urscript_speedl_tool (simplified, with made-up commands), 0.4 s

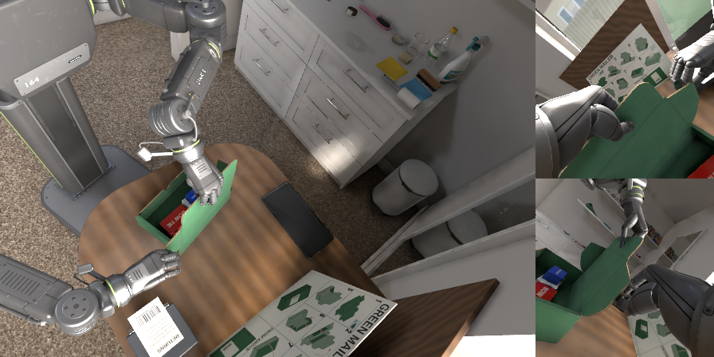R -68 734 175, 51 77 39, 61 -64 47, 0, tips 12 37 104, 19 43 106, 4 43 105, -10 43 103, -23 44 92. L -8 646 289, 10 99 -11, -68 15 72, 0, tips 13 -33 103, 17 -43 106, 5 -41 103, -10 -38 102, -23 -40 92. Base. Camera 888, 19 86 48, 98 -22 0

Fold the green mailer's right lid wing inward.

right: speedl(in_tool([0.110, 0.009, 0.011, -0.21, -0.23, 0.23]), a=5)
right: rq_move(254)
right: set_thumb([0.000, 0.000, 0.000])
right: set_index([0.000, 0.000, 0.000])
right: set_middle([0.000, 0.000, 0.000])
right: set_ring([0.000, 0.000, 0.000])
right: set_little([0.000, 0.000, 0.000])
left: speedl(in_tool([0.001, 0.000, 0.000, 0.00, 0.00, 0.00]), a=5)
left: rq_move(253)
left: set_thumb([0.000, 0.000, 0.000])
left: set_index([0.000, 0.000, 0.000])
left: set_middle([0.000, 0.000, 0.000])
left: set_ring([0.000, 0.000, 0.000])
left: set_little([0.000, 0.000, 0.000])
set_base([0.000, 0.000, 0.000])
